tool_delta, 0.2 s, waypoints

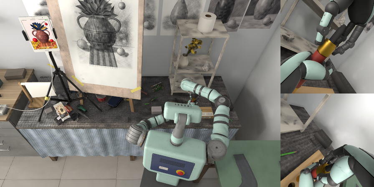R 430 1182 1004, 1 100 -3, 99 -1 15, 22, tips 13 20 104, 21 54 105, 5 56 106. L 481 1240 996, 100 9 0, 0 -4 -100, 0, tips 29 -55 86, 17 -33 55, 4 -33 54. Base. Camera 1382, 0 75 66, 100 0 0

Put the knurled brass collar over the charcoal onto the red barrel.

R500500500500500500503t500499500i500502500m500502500 L500500500500499500500t500499499i502492492m501491495 B500500500
